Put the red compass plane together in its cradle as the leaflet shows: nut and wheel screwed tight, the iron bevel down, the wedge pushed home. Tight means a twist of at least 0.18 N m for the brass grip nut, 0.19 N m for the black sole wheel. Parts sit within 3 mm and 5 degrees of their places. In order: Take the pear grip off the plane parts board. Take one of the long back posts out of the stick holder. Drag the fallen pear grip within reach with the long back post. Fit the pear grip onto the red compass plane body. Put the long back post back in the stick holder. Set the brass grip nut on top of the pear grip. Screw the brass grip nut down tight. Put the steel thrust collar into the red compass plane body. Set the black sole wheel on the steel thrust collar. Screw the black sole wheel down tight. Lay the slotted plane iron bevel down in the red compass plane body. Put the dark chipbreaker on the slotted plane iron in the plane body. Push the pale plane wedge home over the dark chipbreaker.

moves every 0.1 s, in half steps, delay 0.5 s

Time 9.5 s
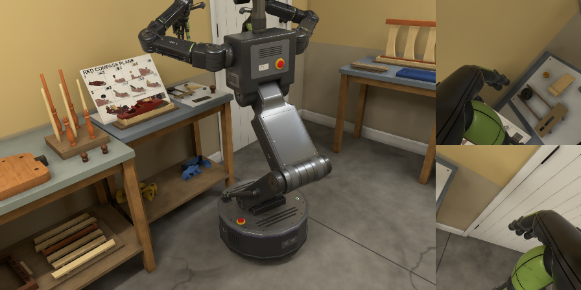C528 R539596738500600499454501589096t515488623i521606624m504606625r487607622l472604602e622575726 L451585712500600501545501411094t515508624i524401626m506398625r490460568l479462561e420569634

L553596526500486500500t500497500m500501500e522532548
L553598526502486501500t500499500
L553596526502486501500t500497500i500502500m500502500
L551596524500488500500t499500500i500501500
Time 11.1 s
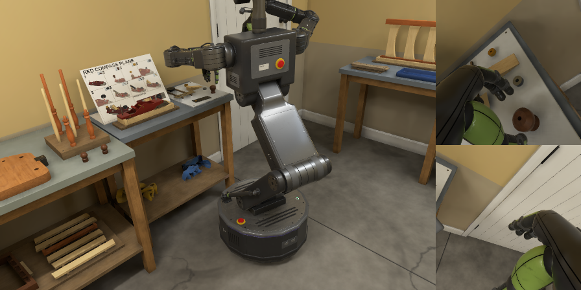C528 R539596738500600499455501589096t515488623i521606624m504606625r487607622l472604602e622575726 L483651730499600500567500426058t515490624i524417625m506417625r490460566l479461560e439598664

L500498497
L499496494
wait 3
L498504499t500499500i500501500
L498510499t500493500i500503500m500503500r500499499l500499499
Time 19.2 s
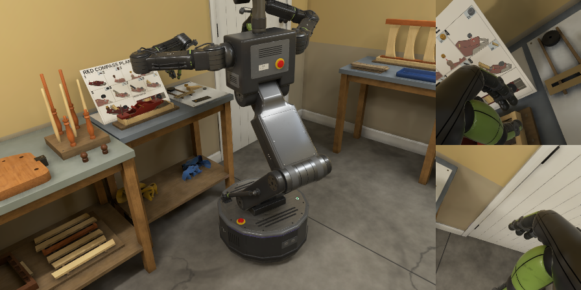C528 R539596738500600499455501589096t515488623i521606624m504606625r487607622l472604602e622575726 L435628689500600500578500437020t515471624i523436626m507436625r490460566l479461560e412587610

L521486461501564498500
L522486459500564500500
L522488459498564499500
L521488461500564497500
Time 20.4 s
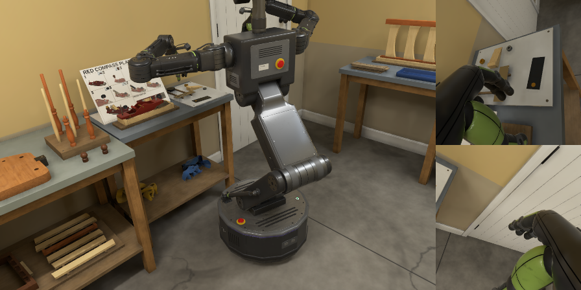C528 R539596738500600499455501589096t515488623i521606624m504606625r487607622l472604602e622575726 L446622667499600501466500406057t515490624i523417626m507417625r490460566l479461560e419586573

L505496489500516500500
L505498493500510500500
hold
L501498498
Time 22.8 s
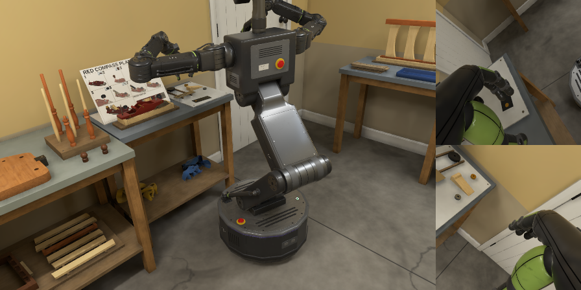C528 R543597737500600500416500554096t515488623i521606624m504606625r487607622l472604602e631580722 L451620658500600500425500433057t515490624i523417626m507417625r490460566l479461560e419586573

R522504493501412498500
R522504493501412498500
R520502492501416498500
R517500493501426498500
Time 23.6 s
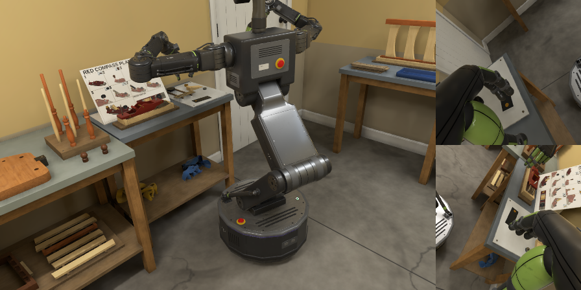C528 R552598734499600500426500432096t515488623i521606624m504606625r487607622l472604602e626587725 L451620658500600500425500433057t515490624i523417626m507417625r490460566l479461560e419585573

hold
hold
hold
hold
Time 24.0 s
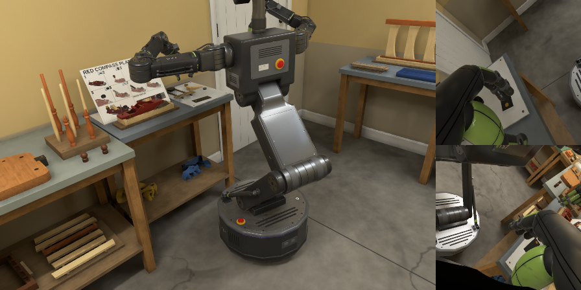C528 R554598733500600500460500409096t515488623i521606624m504606625r487607622l472604602e619585728 L451620658500600500425500433057t515490624i523417626m507417625r490460566l479461560e419586573

hold
R502496497
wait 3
B498500500
B490500500
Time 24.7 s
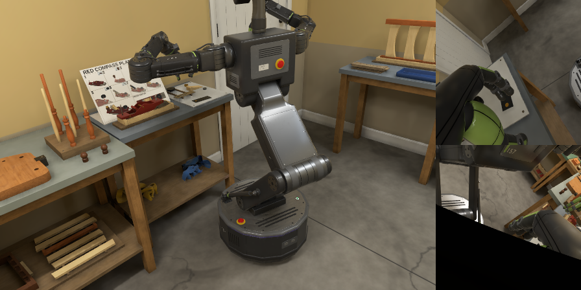C528 R555599733500600500464500407096t515488623i521606624m504606625r487607622l472604602e619583728 L451620658500600500425500433057t515490624i523417626m507417625r490460566l479461560e419586573

R504498498 B479500500
B468500500
B459500499
B450500499
B444500500
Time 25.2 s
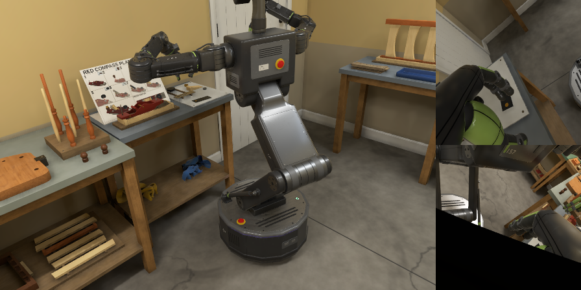C528 R555598733500600499464499407096t515488623i521606624m504606625r487607622l472604602e619583728 L451620658500600500425500433057t515490624i523417626m507417625r490460566l479461560e419586572

B439500500
B436500499
B434500499
B435500500
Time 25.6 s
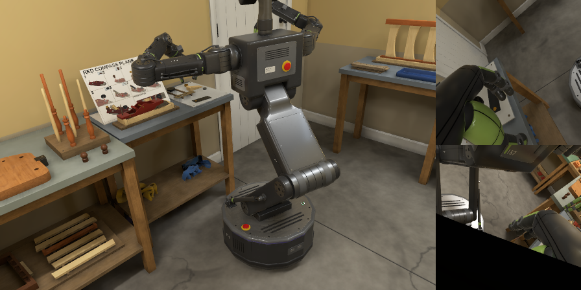C528 R564598716500600500463500407096t515488623i521606624m504606625r487607622l472604602e628583711 L459620642500600500425500433057t515490624i523417626m507417625r490460566l479461560e428586555

B437500500
B442500499
B447500499
B455500500
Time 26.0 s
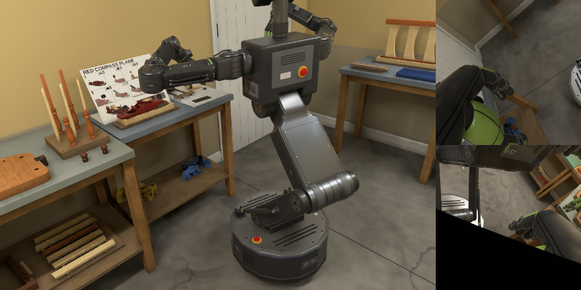C528 R576598692500600500463500407096t515488623i521606624m504606625r487607622l472604602e640583686 L472620617500600500425500434057t515490624i523417626m507417625r490460566l479461560e440586531

B464500500
B474500500
L498500506 B485500500
hold
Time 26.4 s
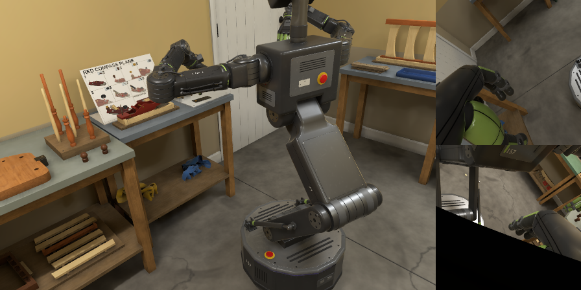C528 R588598668500600500463500407096t515488623i521606624m504606625r487607622l472604602e651583663 L483620594500600500425500434057t515490624i523417626m507417625r490460566l479461560e451586509

hold
hold
hold
hold
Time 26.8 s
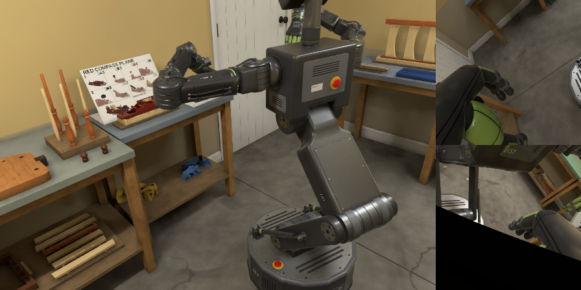C528 R593598657500600500463500407096t515488623i521606624m504606625r487607622l472604602e656583653 L489620583500600500425500434057t515490624i523417626m507417625r490460566l479461560e456586499

L506512502501496496500
L510530514503490490500
L510552527503484485500
L510570534504478481500
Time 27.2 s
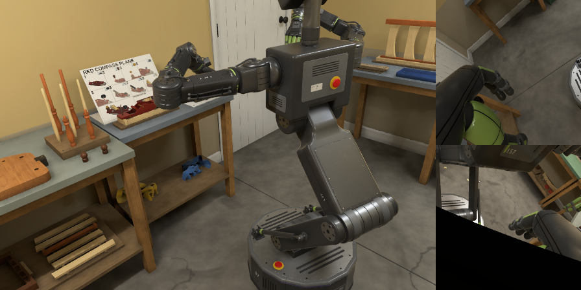C528 R593598658500600499463499407096t515488623i521606624m504606625r487607622l472604602e657583653 L488620584500600500425500434057t515490624i523417626m507417625r490460566l479461560e456586498

L508590540505470476500
L506604543505464476500
L501612540506460477500
L494616535507456480500
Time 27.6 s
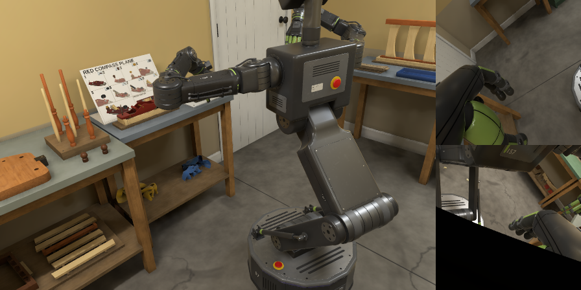C528 R593598658500600500463500407096t515488623i521606624m504606625r487607622l472604602e657583652 L490625586505600501429504430057t515490624i523417626m507417625r490460566l479461560e456586498

L486616530509454484500
L481610523513454489500
L481582516511464495500
L484550508510476500500
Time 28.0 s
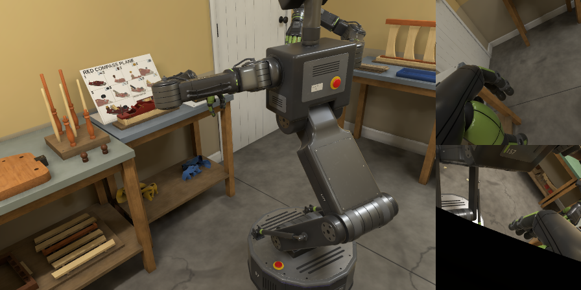C528 R593598658500600500463500407096t515488623i521606624m504606625r487607622l472604602e657583652 L492645595521597507449517416057t515490624i523417626m507417625r490460566l479461560e455588500

L485536507510482500500
L484534506510482500500e508532496
L484534506510482500500e509538494
L483538503508482499500e507532497
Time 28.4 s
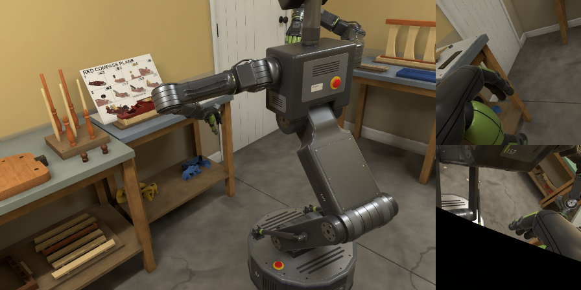C528 R593598658500600500463500407096t515488623i521606624m504606625r487607622l472604602e657583652 L488671602528593522483528405057t515490624i523417626m507417625r490460566l479461560e454595506

L467554506513474502500e508540503
L445578505520462507500e514562508
L434594497521458508500
L429598486522460511500
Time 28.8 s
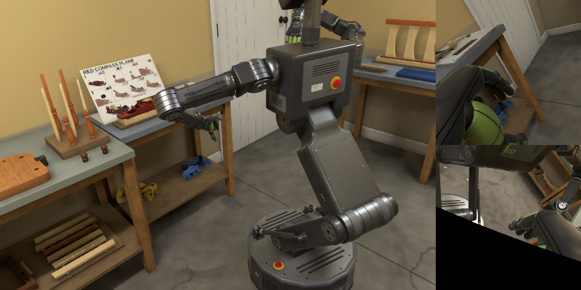C528 R593598658500600500463500407096t515488623i521606624m504606625r487607622l472604602e657583652 L485678604525592531494533406057t515490624i523417626m507417625r490460566l479461560e454600507

L431598476521464515500
L436600462522466518500
L450598447525470520500
L464592433527476524500
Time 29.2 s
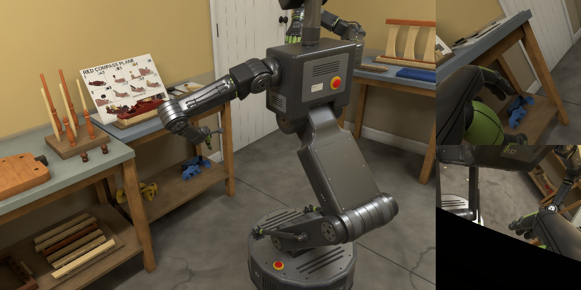C528 R593598658500600500463500407096t515488623i521606624m504606625r487607622l472604602e657583652 L475692606514588546514544411057t515490624i523417626m507417625r490460566l479461560e456610507

L486578426527482524500
L505558427524490522500
L517538438519496518500
L521524453515500513500
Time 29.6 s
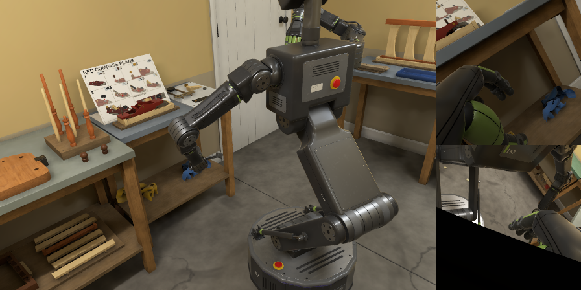C528 R593598658500600500463500407096t515488623i521606624m504606625r487607622l472604602e657583652 L460712600492579561530561426057t515490624i523417626m507417625r490460566l479461560e463627510

L519512470510502510500
L516506482
L509502491503500502500
hold
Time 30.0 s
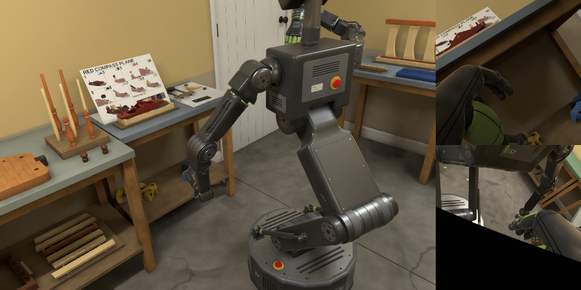C528 R593598658500600500463500407096t515488623i521606624m504606625r487607622l472604602e657583652 L457727585473563573525578443057t515490624i523417626m507417625r490460566l479461560e478645513

hold
hold
hold
hold
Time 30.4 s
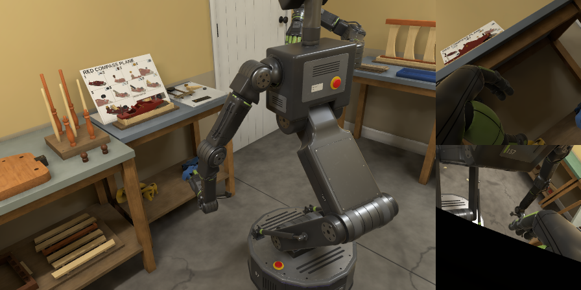C528 R593598658500600500463500407096t515488623i521606624m504606625r487607622l472604602e657583652 L461730579471556577520583447057t515490624i523417626m507417625r490460566l479461560e486652514

L497500500
hold
hold
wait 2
R501504498 L500502500e495502504
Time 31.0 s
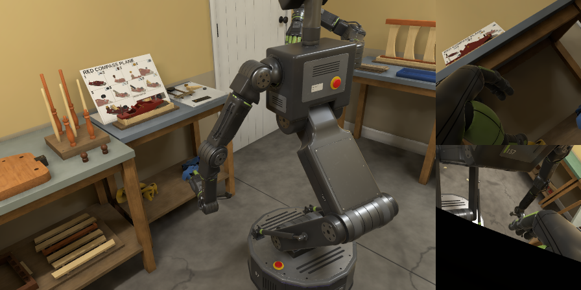C528 R593598658500600500463500407096t515488623i521606624m504606625r487607622l472604602e657583652 L460730579471555578520583448057t515490624i523417626m507417625r490460566l479461560e487653514

R501510498e500512500 L500510500e495508504
R500518500e500520500 L500518500e497518500
R500526500e500526500 L501526498e498526499
R501532498e500534500 L501532498e498534499
R501538498e500542500 L501538498e500540500
R501546498e500546500 L500546500e507546505
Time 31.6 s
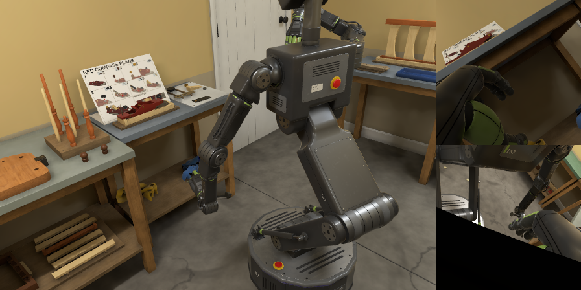C528 R593599658500600500463500407096t515488623i521606624m504606625r487607622l472604602e657585652 L460730580471555578520583448057t515490624i523417626m507417625r490460566l479461560e486654515

R500552500e503548500 L500552500e515554510
R500548500e503544500 L500548500e510550507
R500544500e500544500 L500546500e505546503
R501540498e500544500 L498542499e498542499
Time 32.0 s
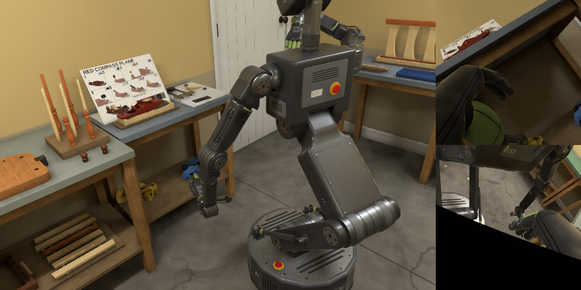C528 R593605658500600500463500407096t515488623i521606624m504606625r487607622l472604602e657590652 L460736579471555578520583448057t515490624i523417626m507417625r490460566l479461560e486659515

R501540498e500542500 L501540498e495540497
R500540500e500542500 L501540498e495540497
R500540500e499544502 L500542500e498542499
R500542500e500544500 L500542500e500542500
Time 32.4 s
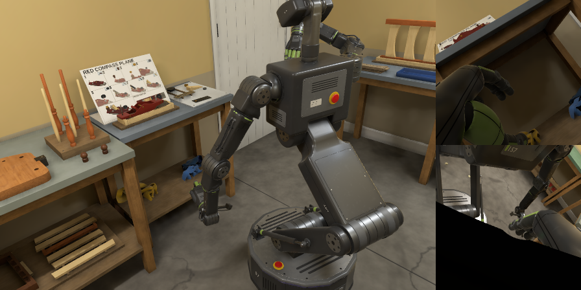C528 R593616658500600500463500407096t515488623i521606624m504606625r487607622l472604602e657600652 L461747579471555578520583448057t515490624i523417626m507417625r490460566l479461560e489670517

R500544500e500544500 L500544500e502544501
R500544500e500544500 L500544500e502544501
R500544500e500544500 L500544500e502544501
R500540500e500542500 L500540500e500542497
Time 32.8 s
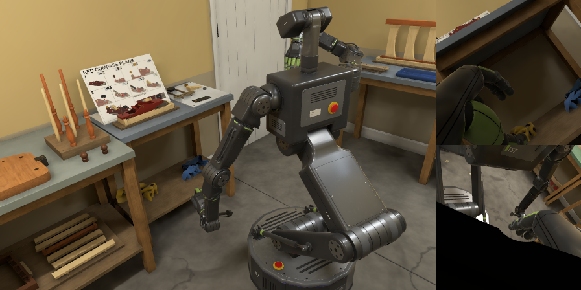C528 R593625658500600500463500407096t515488623i521606624m504606625r487607622l472604602e657609652 L461756579471555578520583448057t515490624i523417626m507417625r490460566l479461560e488679517

R500540500e500542500 L500542500e501542498
R500540500e500542500 L498540499e497540498
R500542500e500544500 L500542500e498540499
R500542500e500544500 L500542500e500542500
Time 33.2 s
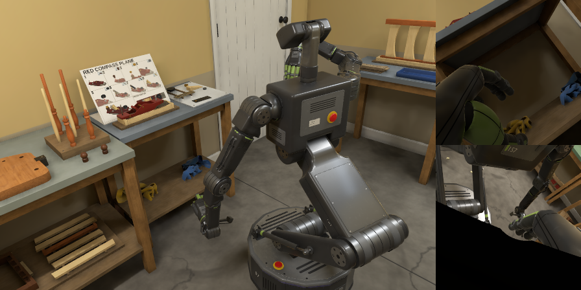C528 R593635658500600500463500407096t515488623i521606624m504606625r487607622l472604602e657619652 L461766579471555578520583448057t515490624i523417626m507417625r490460566l479461560e489689517

R500542500e500544500 L500544500e502544501
R500542500e500544500 L500542500e498542499
R500542500e500544500 L500542500e497542498
R500542500e500544500 L500542500e498542499
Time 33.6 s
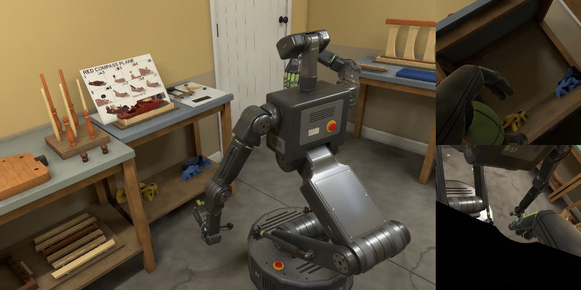C528 R593644658500600500463500407096t515488623i521606624m504606625r487607622l472604602e657628652 L461776579471555578520583448057t515490624i523417626m507417625r490460566l479461560e489699517

R500544500e500544500 L500544500e502544501
R500544500e500544500 L500544500e502544501
R502544501e500544500 L500544500e500544500
R502542501e500544500 L500542500e497542498
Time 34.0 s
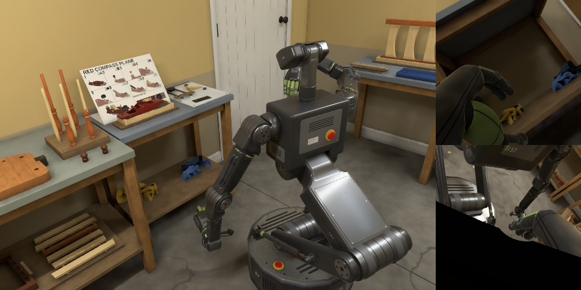C528 R593654658500600500463500407096t515488623i521606624m504606625r487607622l472604602e657638652 L460785579471555578520583448057t515490624i523417626m507417625r490460566l479461560e489708517

R500542500e500544500 L500542500e498542499
R500540500e500542500 L500542500e498540496
R500536500e497540500 L500536500e491536491
R500528500e496536502 L500528500e485528487
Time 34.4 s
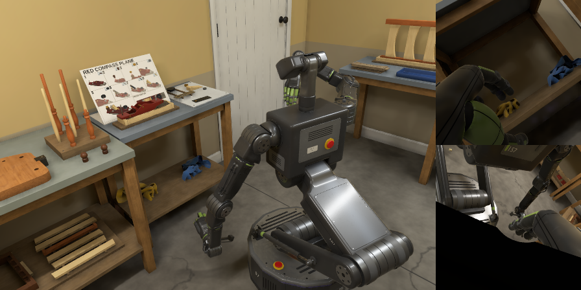C528 R593664658500600500463500407096t515488623i521606624m504606625r487607622l472604602e657648652 L460795579471555578520583448057t515490624i523417626m507417625r490460566l479461560e489718517

R500520500e497526500 L500520500e489520492
R500512500e500514500 L500512500e497512498
R500506500
hold
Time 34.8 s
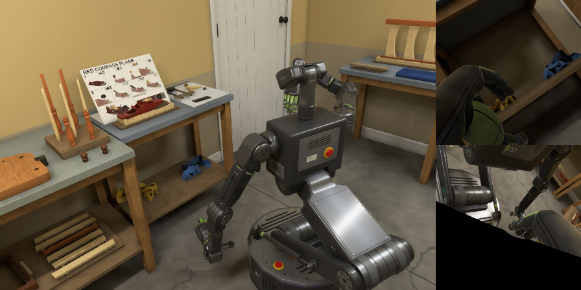C528 R593673658500600500463500407096t515488623i521606624m504606625r487607622l472604602e657657652 L461804579471555578520583448057t515490624i523417626m507417625r490460566l479461560e488728517

L500500500
hold
hold
L496502512498496499500
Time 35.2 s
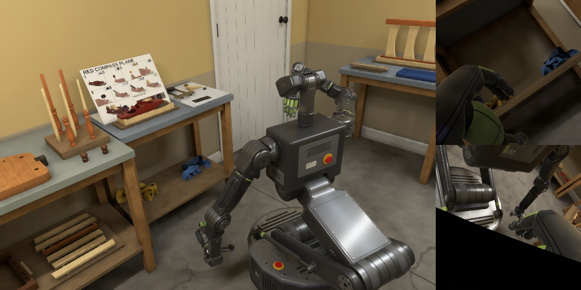C528 R593678657500600500463500407096t515488623i521606624m504606625r487607622l472604602e657663652 L460809579470555578520583448057t515490624i523417626m507417625r490460566l479461560e486732515

L493504524498490499500
L486508537497484498500
L481510548497478498500
L479514561494472498500
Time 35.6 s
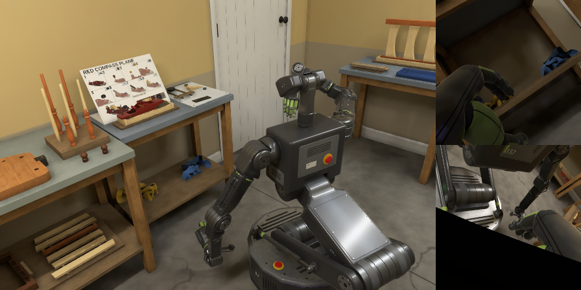C528 R593678657500600500463500407096t515488623i521606624m504606625r487607622l472604602e657663652 L460809579471555578520583448057t515490624i523417626m507417625r490460566l479461560e486732515

L478516568494466498500
L480514562495468497500
L482512549495472497500
L487510535496478499500
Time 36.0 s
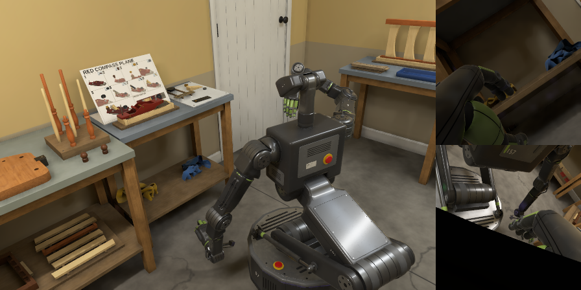C528 R593678657500600500463500407096t515488623i521606624m504606625r487607622l472604602e657663652 L458811585464557574525582449057t515490624i523417626m507417625r490460566l479461560e487733517

L493506527497484500500
L496504517498490499500
L497502510
L499500504500498500500
